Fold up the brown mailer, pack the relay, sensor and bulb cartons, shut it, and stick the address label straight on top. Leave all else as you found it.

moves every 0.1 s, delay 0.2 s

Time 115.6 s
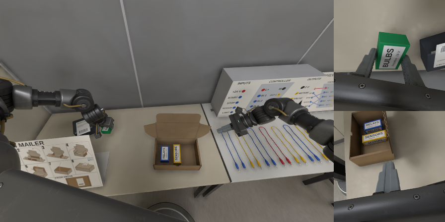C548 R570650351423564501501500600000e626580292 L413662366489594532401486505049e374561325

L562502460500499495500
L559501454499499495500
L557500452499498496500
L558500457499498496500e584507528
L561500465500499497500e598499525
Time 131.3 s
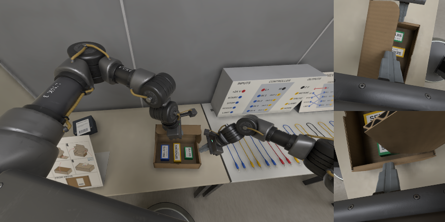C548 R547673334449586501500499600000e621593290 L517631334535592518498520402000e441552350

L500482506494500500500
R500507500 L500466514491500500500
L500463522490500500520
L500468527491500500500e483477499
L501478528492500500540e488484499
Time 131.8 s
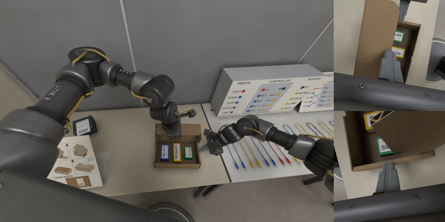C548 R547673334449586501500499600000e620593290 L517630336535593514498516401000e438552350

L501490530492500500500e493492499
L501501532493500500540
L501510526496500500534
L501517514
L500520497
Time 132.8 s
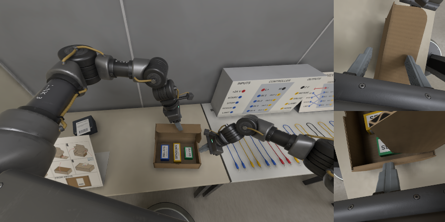C548 R547673334449586501500499600000e620593290 L517630348535594500498501400064e433553350

L500540472514500501500
L500537479516500501497e529525497
L500534485516500500500
L500530489515500500500
L500519495510500500500
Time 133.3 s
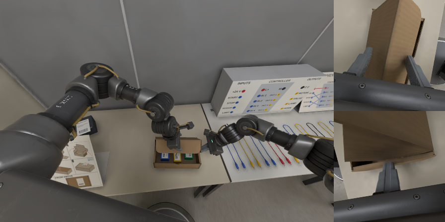C548 R547673334449586501500499600000e620593290 L517649332535592520498522402065e442567349

L500509499
L500503503
hold
hold
hold
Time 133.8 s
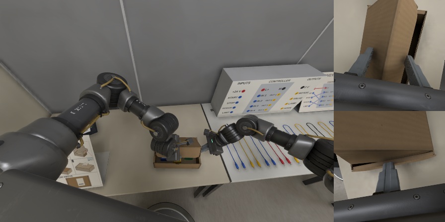C548 R547673334449586501500499600000e620593290 L517657328535588533498536407062e450575347

hold
L500512500503500500500
L500521496506500500494
L500525495505500501495
L500522496503500501517
L500517494499500501500
R502503500499501499510 L500513490494499500500
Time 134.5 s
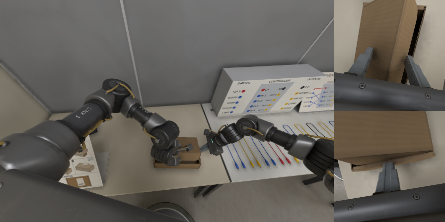C548 R547673334449586501500499600000e620593290 L517663326536586538498541409062e452581345

R512487502497505503508 L500511490489499500500e486503502
R522468506495510509500 L499513491484500501500
R522460512492517516500 L501513495484501501500
R513466515489524523507 L501513497487501500500
R506473518488527527500 L501511499492500499500
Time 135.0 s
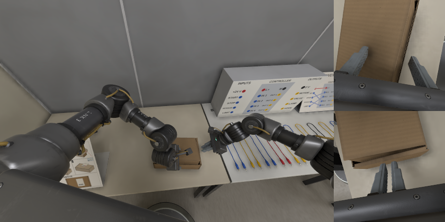C548 R551667334444583502508503600006e625591286 L516670321535590527499529404080e448585343

R504476520488528527500 L500509500
R503477521488528527500 L499506500
R503478522488528528505 L499503500
R503479523488528528500e501527470 L499498500
R502480524487529528500e497529470 L498489501499500501500
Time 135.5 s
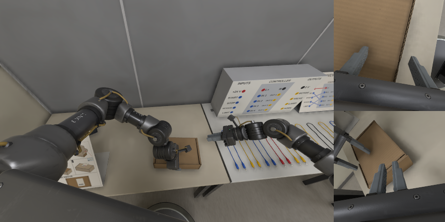C548 R555652344419555520543534584013e633598273 L517674320535592516498518402080e442588343

R501481524487529528500 L492467505497500501500
R499483524488529527505 L483446509496500502486e491451515
R498485525488529527500 L473438514496499502500e478441515
R497486526488529528507 L465440518496499503471
R496488527488529528500 L461443520495500503500
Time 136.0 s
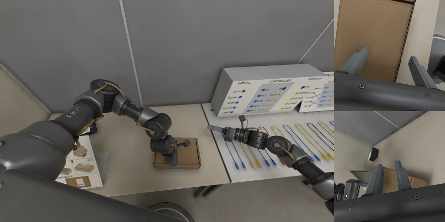C548 R556643356419522554551573547023e629613258 L513662322534593513498515401080e440577346

R495491527488529527500 L461443521495500503478
R495492527488530527500 L461442521495500503500
R496492525488529527500 L461442520495500503485e451449487
R497494520490524523500 L461442520496500502500e451451481
R498496514493518517500 L462444519496500502477e455458478
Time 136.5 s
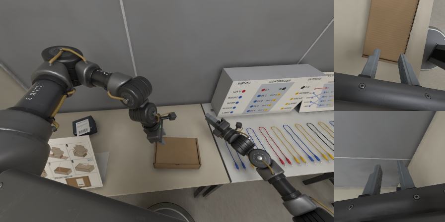C548 R555637370448505586523597508030e611631250 L495632332530595506498507400036e419550348

R499498508496511510500 L468453516496500502500e465469480
L477464513497500502500e477479485
L488480508
L497493503499500501500
L500499500
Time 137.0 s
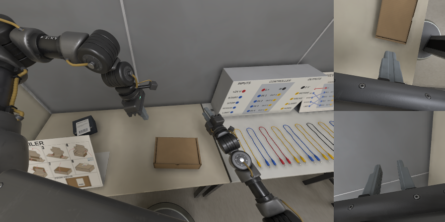C548 R554635376472505596497600494030e595639250 L478606341527596500498500400000e399531338

hold
hold
hold
hold
R500499500 L500500499
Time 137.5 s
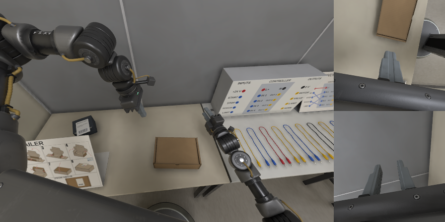C548 R554635376472505596497600494030e594639250 L476604341526597499498500400000e398530338

hold
hold
hold
R500502499 L500502499
R500509499e502508500 L500509499e500509500
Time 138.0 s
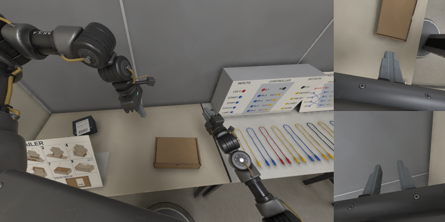C548 R553635376472505596497600494030e594639250 L476604341526597499498500400000e398530338

R500518500e502517501 L500517500e500518500
R500523501e501523501 L500522500e500523500
R500520501e500521500 L500520501e500521500
R500514500e500516500 L500515500e500515500
R500506499
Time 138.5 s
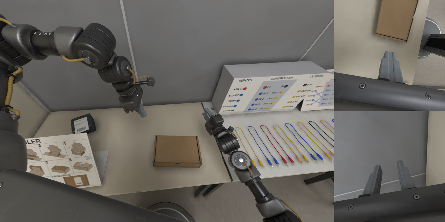C548 R553635376472505596497600494030e595639250 L476605341526597499498500400000e397530338

hold
hold
hold
hold
R501500500 L501500500
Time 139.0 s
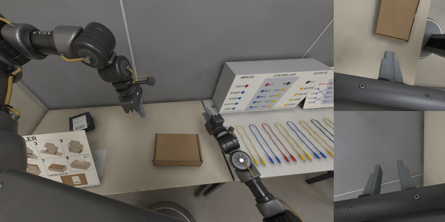C548 R553635376472505596497600494030e594639250 L476604341526597499498500400000e397530338

B500500504
B501500512
B502500522
R498500501 L498501500 B503500532
B504500541
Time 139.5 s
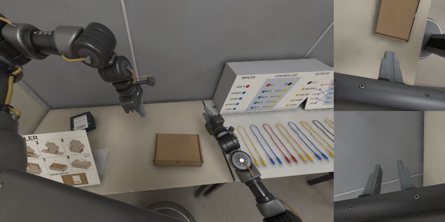C548 R553635376472505596497600494030e594639250 L476604341526597499498500400000e397530338

R498500500 L498500500 B505500550
B505500558
R499500500 B506500564
B506500571
L499500500 B507501576
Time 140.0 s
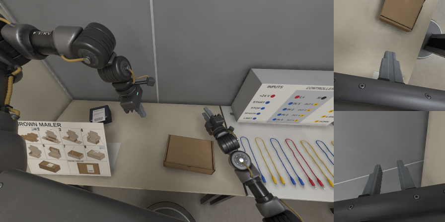C548 R553635376472505596497600494030e594639250 L476604341526597499498500400000e397530337

R499500500 B507501580
B507501581
B507501581
R500499499 B507501582
B507501578
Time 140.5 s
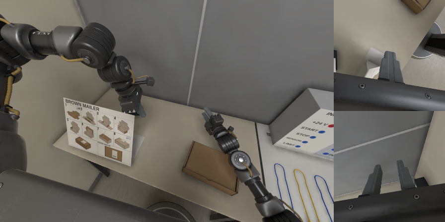C548 R553635376472505596497600494030e594639250 L476605341526597499498499400000e397530337

B507501576
B506501571
B505501565
B505501559
B504501550
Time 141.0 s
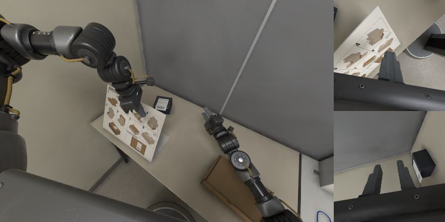C548 R553635376472505596497600494030e594639250 L476605341526597499498500400000e397530337

R501500499 L501500500 B503501541
R502500499 B502501531
B502501522
R502500499 B501501511
L502500500
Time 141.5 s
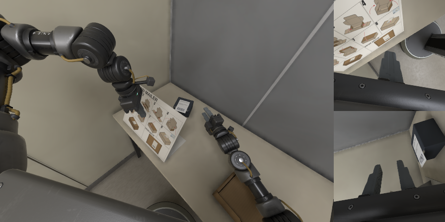C548 R553635376472505596497600494030e594639250 L476605341526597499498500400000e398530337

hold
hold
hold
R500500500
hold
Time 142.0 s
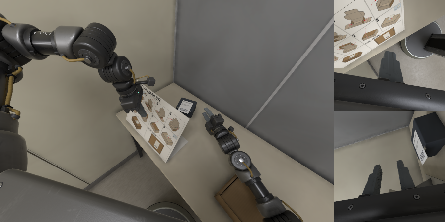C548 R553635376472505596497600494030e594639250 L476605341526597499498500400000e397530338

hold
R498502502 B500500500
R484511511
R468522521
R458528527500501500500
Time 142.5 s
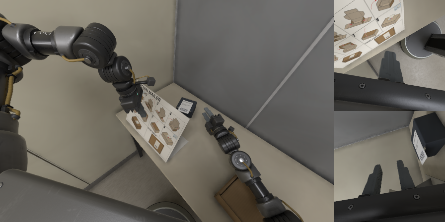C548 R553635376472505596497600494030e594639250 L476605341526597499498500400000e398530338

R458528527
R465523522
R476517516
R487509508499500500500
R495503503
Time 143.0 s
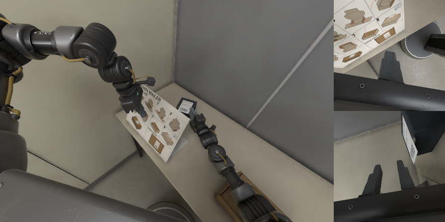C548 R535648388473504596497600494030e576639262 L476605341526597499498500400000e398530338

hold
hold
hold
R500513504500501500500
R498526509
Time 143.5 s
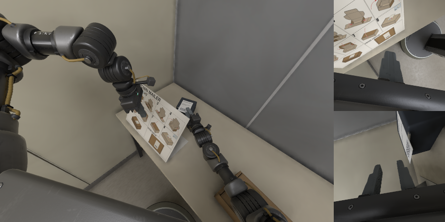C548 R532650391473505596497600494030e572639265 L476605341526597499498500400000e398530338

R496529516500501499500
R495523521
R494514521
R495506518
R497502511
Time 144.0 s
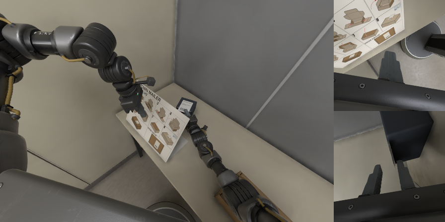C548 R530661398474505596497600494030e565635272 L476605341526597499498500400000e398530338

hold
hold
R500499499500500500470
hold
hold
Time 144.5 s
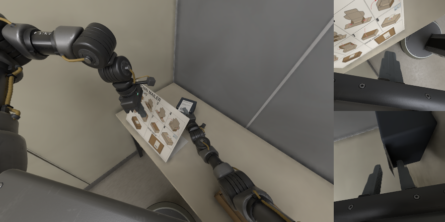C548 R529662402474505596497600494030e562631279 L476605341526597499498500400000e398530338

hold
hold
hold
hold
R501499500
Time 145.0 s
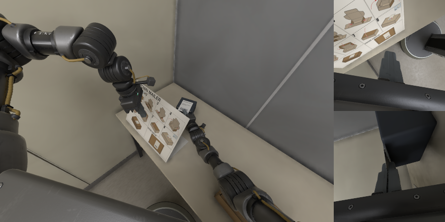C548 R529662402474505596497600494000e562631278 L476605341526597499498500400000e398530338

R501498500
R501494501
R501487500
R500474497e513506490
R500464491e518510485
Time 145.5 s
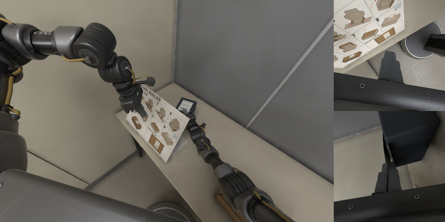C548 R529660402474505596497600494000e562631278 L476605341526597499498500400000e398530338

R508462485e523511480
R519466481e527511478
R528474479e530509477
R531478479e531507478
R527483482e527504482
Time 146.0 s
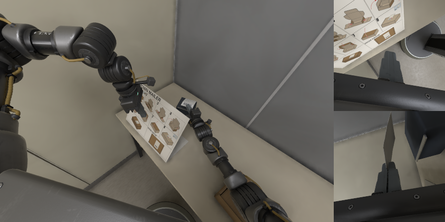C548 R534644395474506596498600493000e572636270 L476605341526597499498500400000e398530338

R520488487
R512493493
hold
hold
R499500500
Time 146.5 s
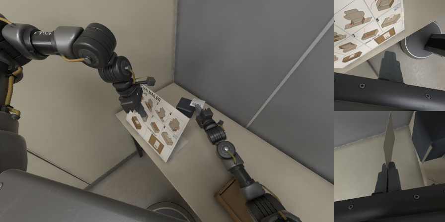C548 R545637388474506596497600494000e584638262 L476605341526597499498500400000e398530338

hold
B500500497
B499500490
B498500479
R502500499 B497500468
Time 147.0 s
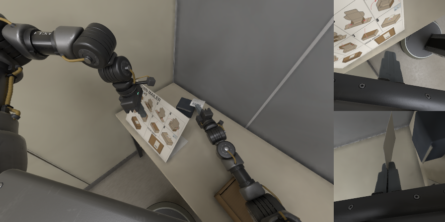C548 R544637388474505596497600494000e584638262 L476605341526597499498500400000e398530338

B495500457
L502500500 B494500448
L502500499 B494500439
R501500499 B494500434
R501500500 L501500500 B492501427
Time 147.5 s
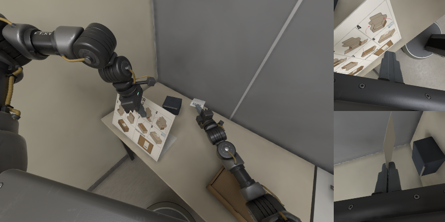C548 R545637388474505596497600494000e583638264 L476605341526597499498500400000e395530336

R502500500 B492501423
R501499499500501500500 B492501420
R501499499 B492501420
B492501421
B492501422
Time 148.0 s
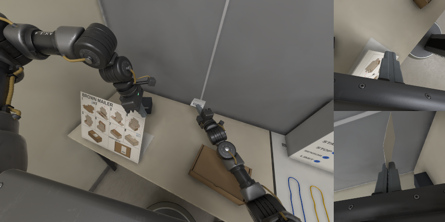C548 R545637388475506597497600494000e583638264 L477605341526597499498500400000e395530336

B493501426
B493501432
B494501438
R499500500 B495500447
B496500456
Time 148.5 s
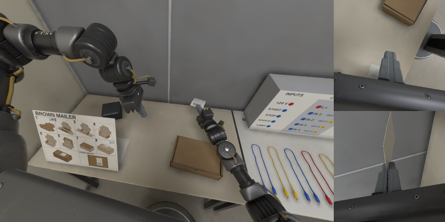C548 R545637388475506597497600494000e583638263 L477605341526597499498499400000e395530336

R498500501 L498500500 B497500466
B498500475
R498499500 B499500487
R498500500 L499500500
R498500500
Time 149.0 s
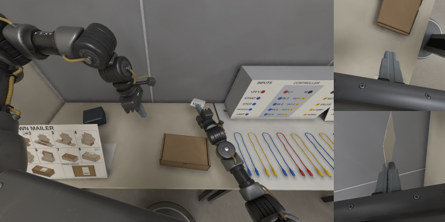C548 R545637388475506597497600494000e583638262 L476605341526597499498500400000e397530338

hold
hold
hold
R495502475499496500500 L515514500500501500500
R489505451498493501500 L529529501500502500500
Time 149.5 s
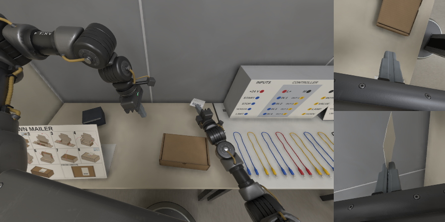C548 R545637388475506597497600494000e583638261 L476605341526597499498500400000e398530338

R488507438497491501500 L537537501500502500500
R488505439498491501500e523505455 L537536501501502500500
R487506438497490501500 L536537501501503500500
R485506438497490501500 L535536501500503500500
R486506439498491501500 L535536501500502500500
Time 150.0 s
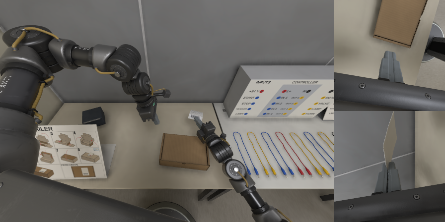C548 R539640363463509592497599489000e590642244 L491620341526597498495500400000e411539345

R486507438498491501500 L536537501501502500500e540525507
R486510440498490501500 L536536501501503500500e539523505
R485515445498491501500e511494477 L535535501e537524502
R487522464498494501500e504496474 L530530501500502499500e530522500
R489526484e492501486 L522523501
